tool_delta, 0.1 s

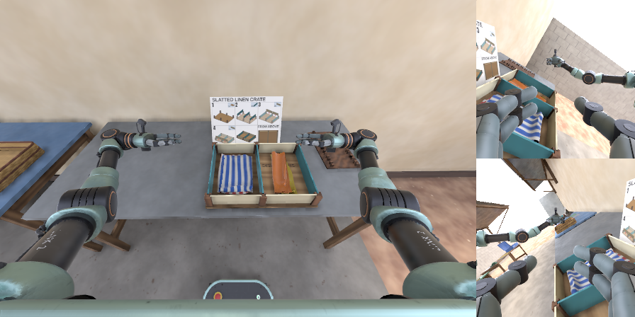R 255 419 470, -100 0 0, 0 50 87, 47, tips 0 -33 145, 12 31 147, -12 31 147. L -252 418 471, 100 0 0, 0 -50 -87, 47, tips 0 33 145, 12 -31 147, -12 -31 146. Base. Head 0 48. Camera 704, 0 74 67, 100 0 0

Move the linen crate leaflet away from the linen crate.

R500500500500500500499t500500500i500500500m500500500 L500500500500500500501i500500500m500500500 B543493502
